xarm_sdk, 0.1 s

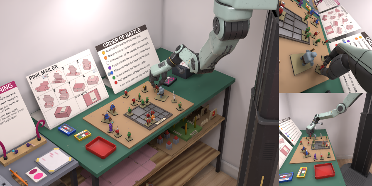R 390 -560 53, 12 -18 -98, 98 21 8, 0, tips 20 42 148, 21 70 150, 8 52 85, -13 48 75. Base. Camera 287 1518 1370, 8 -83 -55, -100 -9 -1
arm.set_servo_cartesian([390.1, -560.2, 52.5, 175.5, 11.7, 101.0])
arm.set_gripper_position(0)
arm.move_thumb(19.7, 42.0, 148.4)
arm.move_index(21.4, 69.6, 150.1)
arm.move_middle(8.2, 52.3, 84.6)
arm.move_ring(-13.3, 48.1, 75.0)
base.move(0.0, 0.0, 0.0)

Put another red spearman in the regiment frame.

arm.set_servo_cartesian([390.1, -559.5, 72.0, 175.5, 11.8, 101.0])
arm.set_gripper_position(1)
arm.move_thumb(20.7, 51.6, 145.5)
arm.move_index(22.5, 61.0, 147.5)
arm.move_middle(8.2, 52.3, 80.5)
arm.move_ring(-13.3, 48.6, 72.0)
base.move(-0.1, 0.0, 0.0)
